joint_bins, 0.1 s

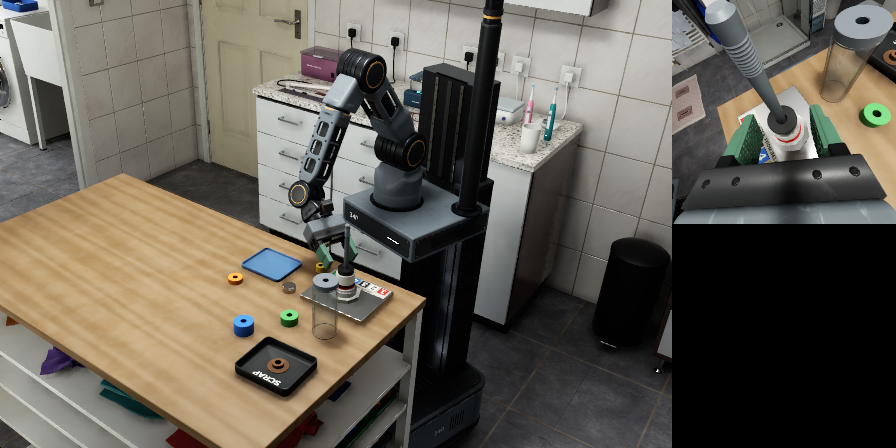R joints -7 29 125 87 57 32, 440 209 115, 9 86 -50, 99 -11 -1, 59. Torso joints 551. Base. Camera 1338 1299 1001, -55 -68 -49, -79 62 3

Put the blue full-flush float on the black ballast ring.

133 130 124 127 128 130 161 128 128 128 128
